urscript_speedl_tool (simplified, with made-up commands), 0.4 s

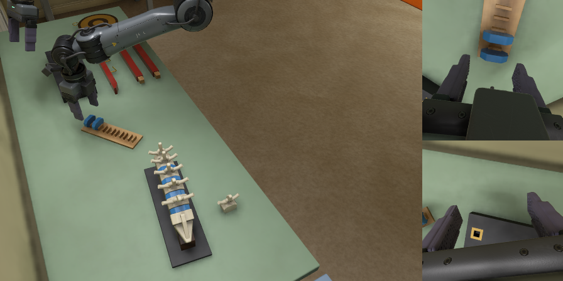R -606 598 1012, -22 91 -35, -76 7 65, 94. L -391 732 843, 0 100 0, -41 0 -91, 64. Base. Camera 809, 0 72 69, 100 0 0

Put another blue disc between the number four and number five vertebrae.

right: speedl(in_tool([0.000, 0.000, 0.000, 0.00, 0.00, 0.00]), a=5)
right: rq_move(0)
left: speedl(in_tool([-0.001, 0.001, 0.007, -0.01, 0.00, 0.01]), a=5)
left: rq_move(93)
set_base([0.000, 0.000, 0.000])
